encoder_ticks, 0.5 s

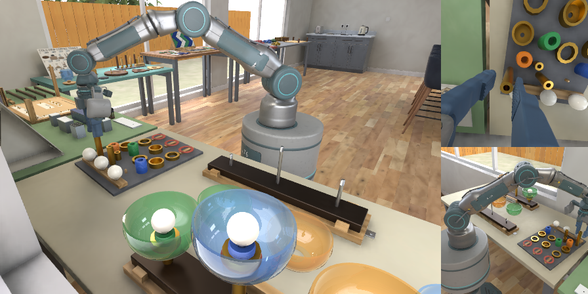R joints 14 52 62 1 65 -28, 718 -168 109, 1 1 -100, -24 97 1, 36. Torso joints 119. Base. Camera 737 805 484, -43 -79 -44, -88 47 1
2206,2645,2757,2054,2784,1729,36,119,0,0,2048

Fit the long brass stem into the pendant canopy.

2206,2674,2774,2055,2735,1729,36,119,0,0,2048
